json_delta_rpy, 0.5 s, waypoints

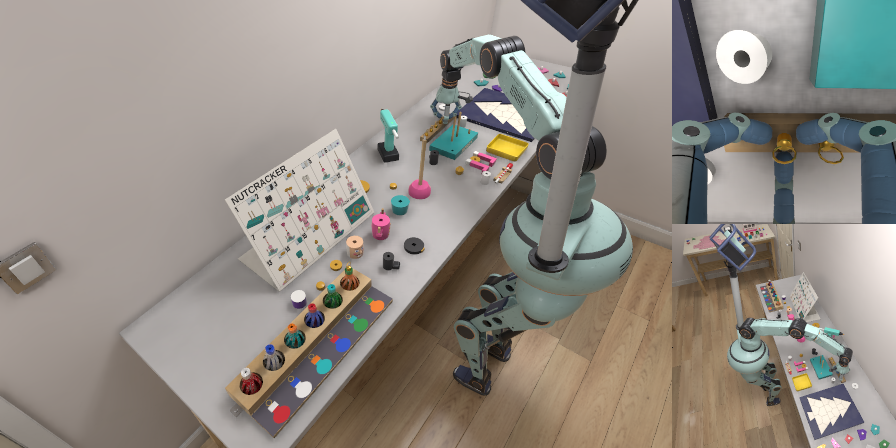R 524 -404 19, 0 0 -100, 48 88 0, 25, tips 0 -20 132, 18 10 132, -18 10 132. Base. Camera -180 1039 970, 49 -52 -70, -76 -64 -6

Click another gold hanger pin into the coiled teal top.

{"arm": {"position": {"x": 0.0, "y": 0.0, "z": 0.9}, "rotation": {"roll": 0.2, "pitch": 0.1, "yaw": -0.1}, "grip": 0.08, "thumb": {"thumb_x": 0.0, "thumb_y": 7.6, "thumb_z": 0.0}, "index": {"index_x": -6.4, "index_y": -4.2, "index_z": 0.1}, "middle": {"middle_x": 6.4, "middle_y": -3.2, "middle_z": 0.1}}, "base": {"forward": 0.1, "left": -0.3, "turn_left": 0.0}}
